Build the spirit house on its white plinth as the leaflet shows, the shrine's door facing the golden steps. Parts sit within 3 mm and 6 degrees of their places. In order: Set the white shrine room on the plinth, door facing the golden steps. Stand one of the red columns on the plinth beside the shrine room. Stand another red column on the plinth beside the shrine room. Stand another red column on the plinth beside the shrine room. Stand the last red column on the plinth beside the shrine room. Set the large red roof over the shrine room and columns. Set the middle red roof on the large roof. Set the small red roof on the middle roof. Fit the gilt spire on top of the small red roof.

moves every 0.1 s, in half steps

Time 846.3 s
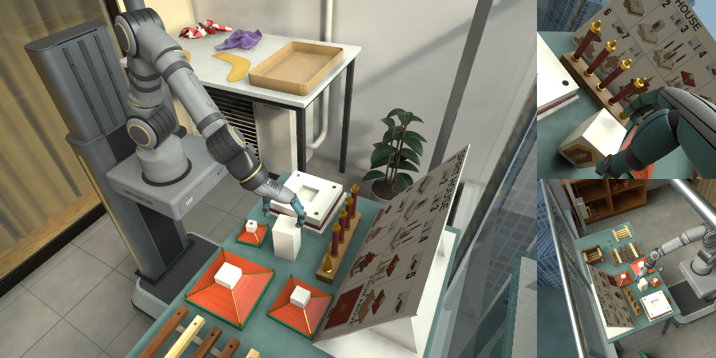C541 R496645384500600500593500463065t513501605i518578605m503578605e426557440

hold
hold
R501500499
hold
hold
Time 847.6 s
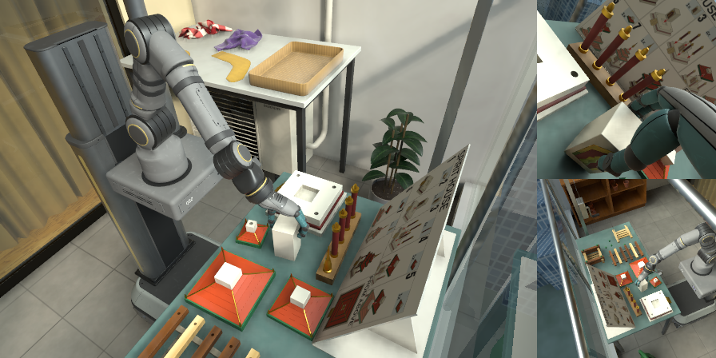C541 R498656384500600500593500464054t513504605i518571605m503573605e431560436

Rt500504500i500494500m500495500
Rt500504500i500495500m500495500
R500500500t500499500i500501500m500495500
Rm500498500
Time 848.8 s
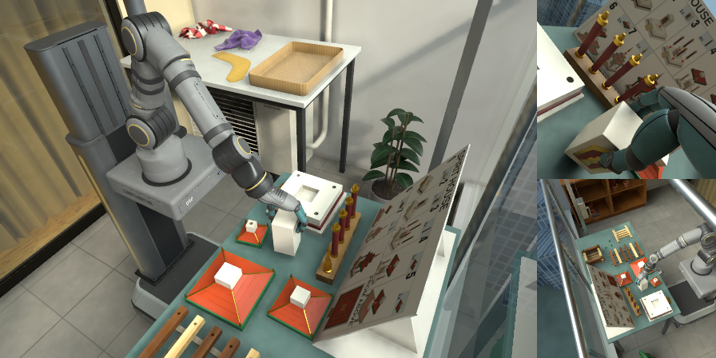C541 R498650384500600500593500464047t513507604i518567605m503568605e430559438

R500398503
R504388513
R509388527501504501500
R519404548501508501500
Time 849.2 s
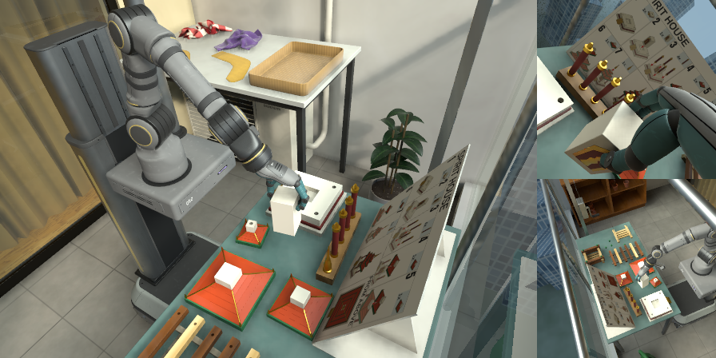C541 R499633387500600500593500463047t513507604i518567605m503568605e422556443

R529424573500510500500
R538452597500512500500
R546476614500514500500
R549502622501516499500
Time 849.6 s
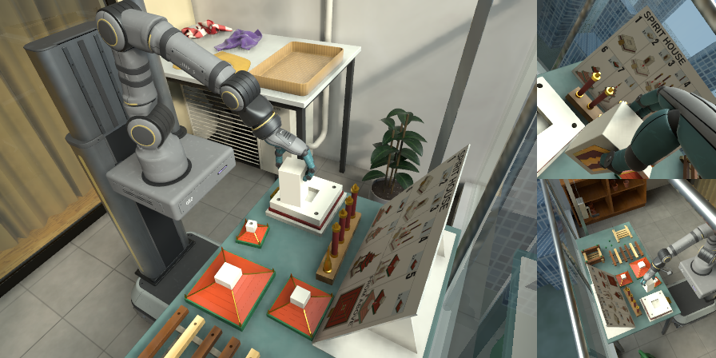C541 R505626402499600500590501457047t513507604i518567605m503568605e415555446

R549524622501516499500t502511500m500496500
R544540608501514499500
R534552587501512499500
R523556558
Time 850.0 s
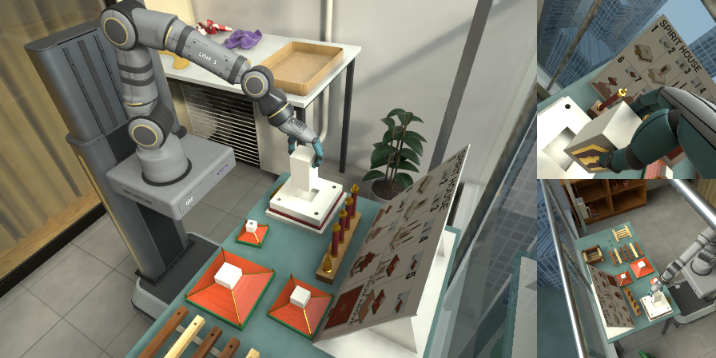C541 R511632418500600500587500451047t514507605i518567605m503568605e417555448

R514558534
R507552516
R503544506
R499530501
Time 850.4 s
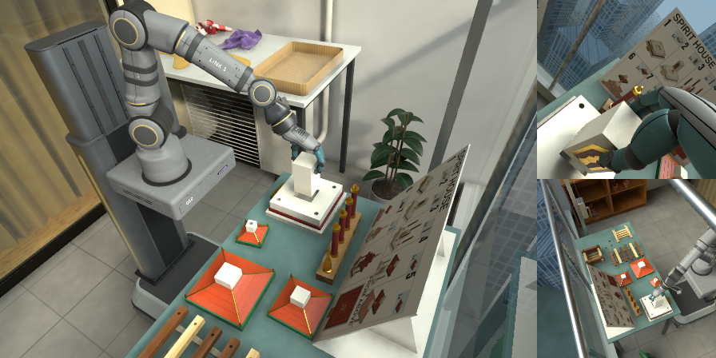C541 R513640422500600501586500450047t514507605i518567605m503568605e421555448

Rt500512499
R499506499
hold
hold
hold
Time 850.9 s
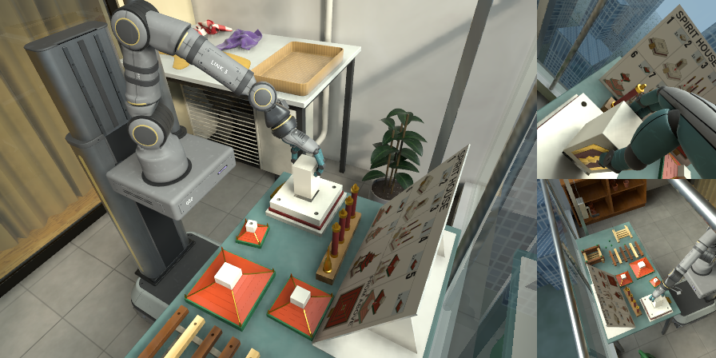C541 R513642422501600501586500450047t514507605i518567605m503568605e422555448

hold
hold
R500498497
R501498496
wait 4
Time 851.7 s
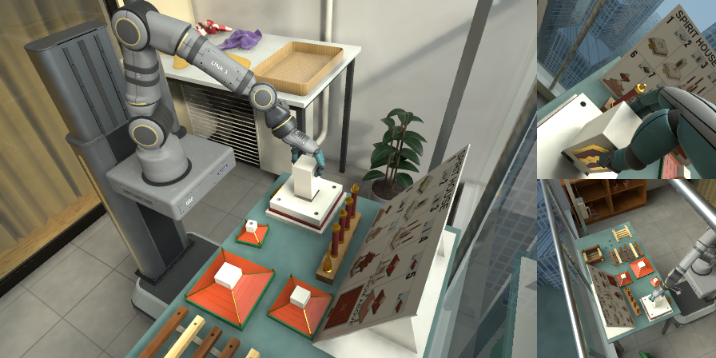C541 R513642421500600501586500450047t514507605i518567605m503568605e422555448

R499500499499502501500
R499502499494502503500t499511499
R499506501493502504500
R500508500
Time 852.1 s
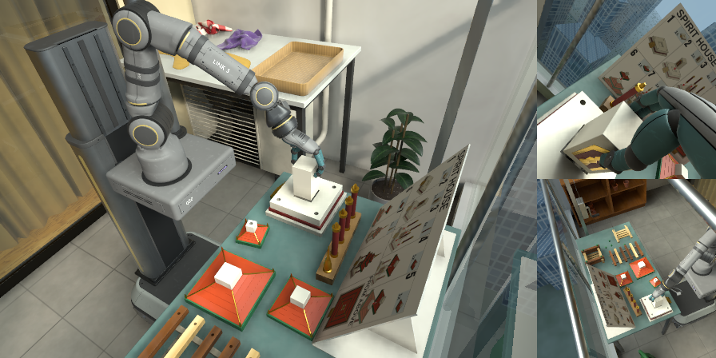C541 R513642422499600498586500449047t513507605i518567605m503568605e423556448

R500512500
R499514499
R499514499
R499514499
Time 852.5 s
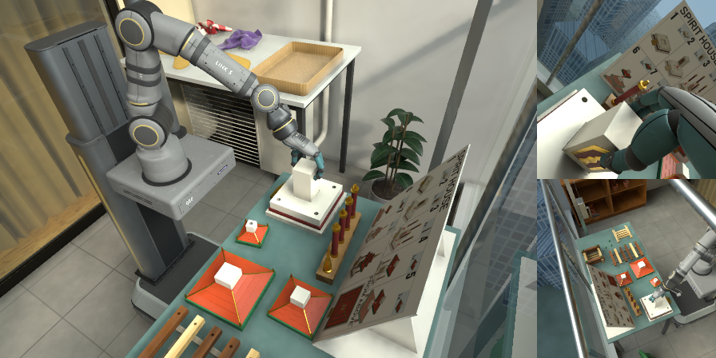C541 R512644421498600498586500449047t513507605i518567605m503568605e424556448

R500514500
R500514500
R501514499
hold
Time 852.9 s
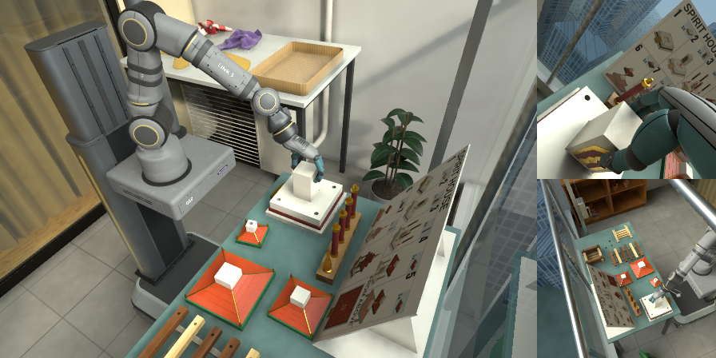C541 R513647422498600498586500449047t513507605i518567605m503568605e426556448

hold
R499500499
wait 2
Rt501511499i499493499
Rt501505500i499497500m500498500
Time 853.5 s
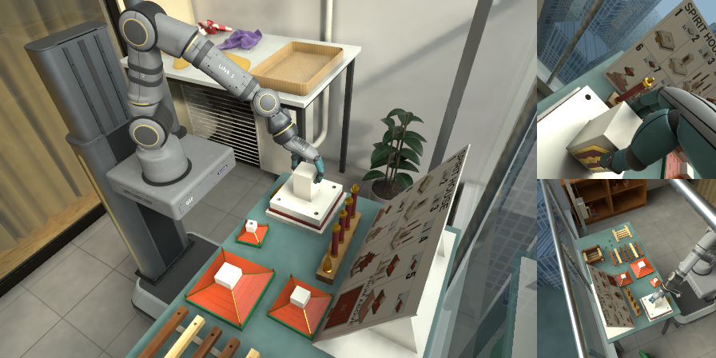C541 R512647422499600498586500449047t513507605i518567605m503568605e426556448

Rt500499500i501500500m500501500
Ri501501500
Rt499499500i500502500m500502500
Rt500498500i500502500m500502500
Rt500497500i500503500m500504500
Rt500494500i500508500m500508500
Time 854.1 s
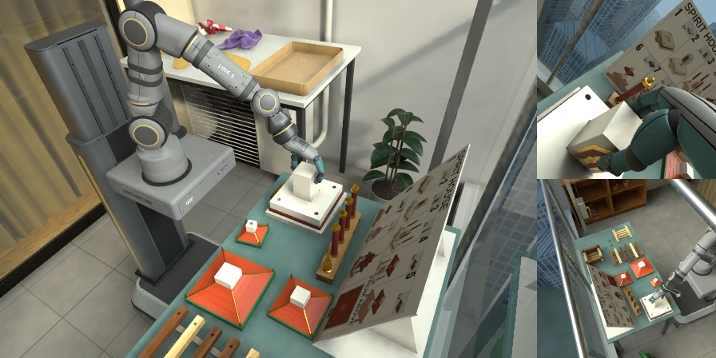C541 R512647422499600498586500449054t513504605i518570605m503571606e426556448

Rt500497500
hold
Rm500501500
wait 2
R500484497
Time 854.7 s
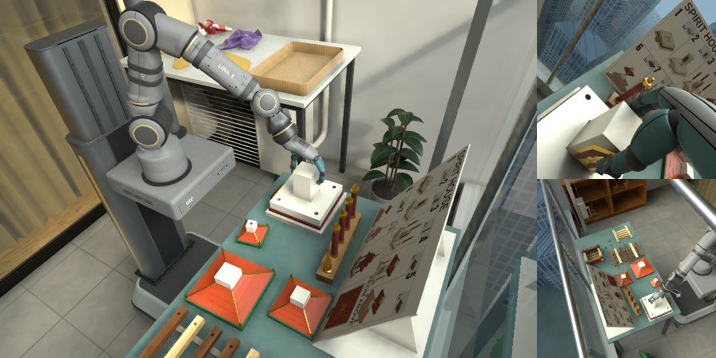C541 R512647422498600498586500449063t513501605i518577605m503577606e426556448

R501466499
R503442497
R504424496t500503500i500496500m500497500
R513418490t500508500i500491500m500492500
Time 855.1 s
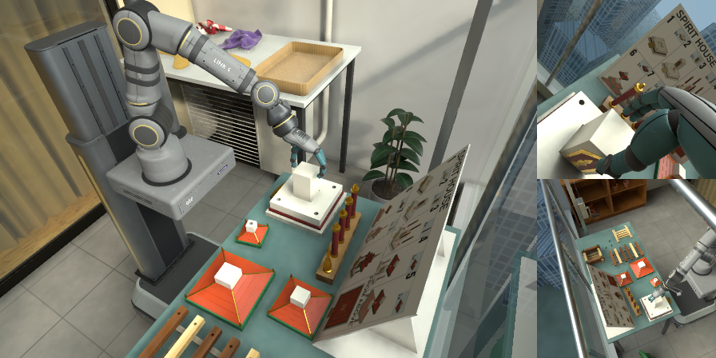C541 R513640421499600497586500449062t513502605i518576605m503577606e422555448

R527424482t500512500i500487500m500488500
R547444471501500499500t500511500i500488500m500488500
R569468459t500511500i500495500
R587496446504500499500t500503500i500495500m500494500
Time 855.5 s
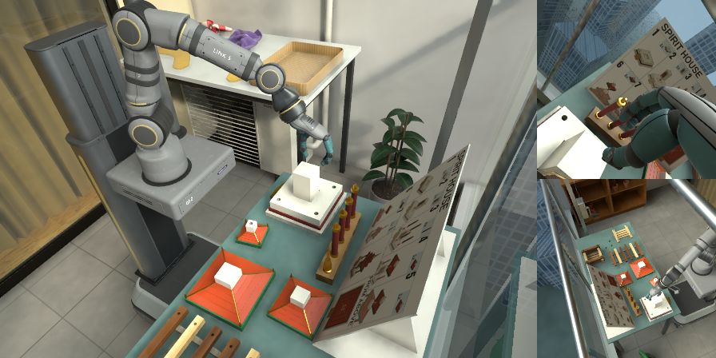C541 R519630418499600498586500449036t513514605i518563605m503563606e424556448

R600518439t500503500
R599534438503500497500t500499500i500499500m500499500
R589540445t500505499i500497499m500498499
R569536456t500502500i500499500m500499500
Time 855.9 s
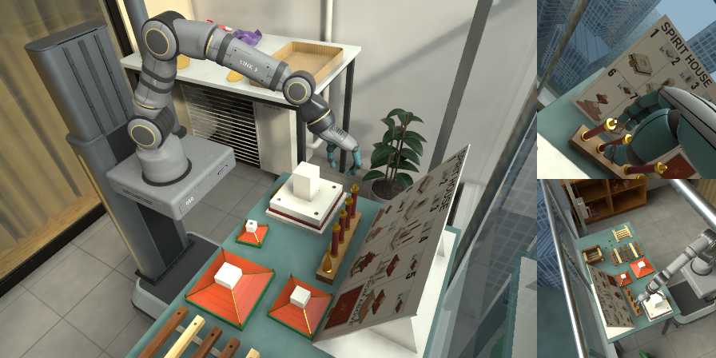C541 R534634409499600500586501449031t513517605i518560605m503560605e440562444

R550528468t500502500i500499500m500499500
R529518481t500505499i500497499m500498499
R514510489501500499500t500501500i499500500m500501500
Rm500501500
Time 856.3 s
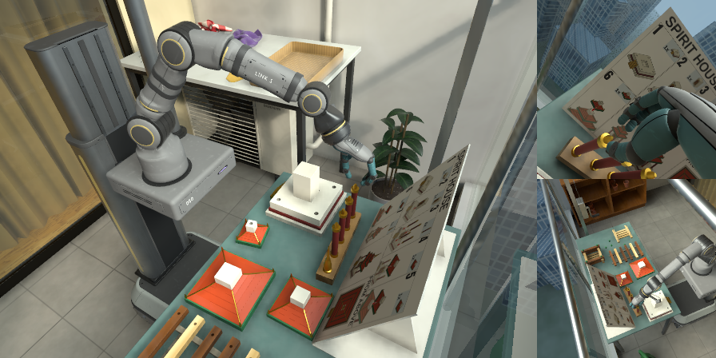C541 R541637405500600500586500449025t513521604i518558604m503559605e446566441

Ri500502501
hold
R499498499
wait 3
R497498500
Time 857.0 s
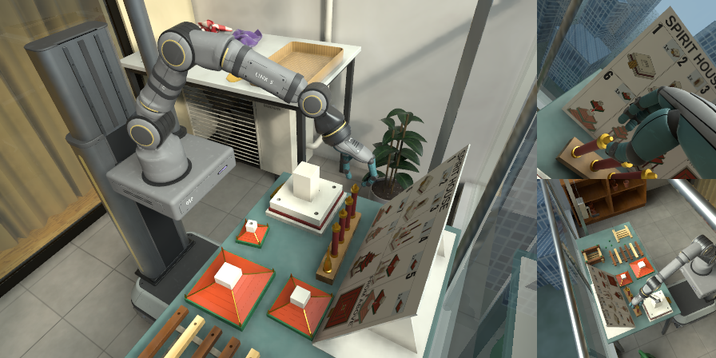C541 R541637405500600500586500449027t513520604i518560605m503560605e446566441

hold
hold
hold
hold
R501512499
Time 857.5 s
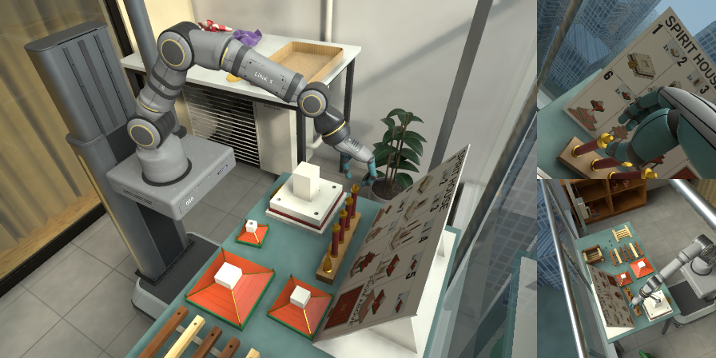C541 R540637405500600500586500449027t513520604i518560605m503560605e446566441

R501528499
R501550499
R499566499t500503500i500497500m500497500
R499570499t500505500i500495500m500495500
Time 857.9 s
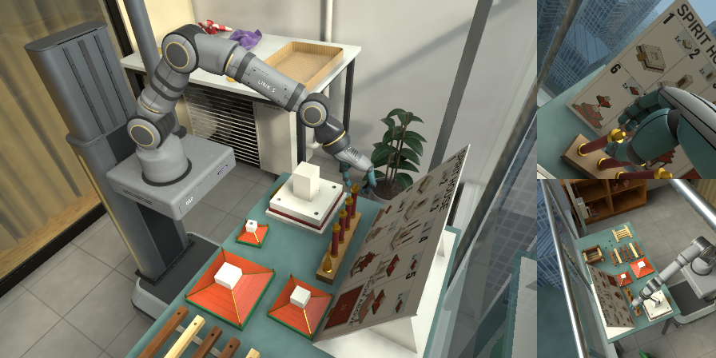C541 R541645405500600500586500448025t513521604i518558605m503558605e448568441

R499566499i500495500
R500552500t500504500i500494500m500495500
R500538500t500504500i500494500m500495500
R500522500499500499500i500494500m500495500
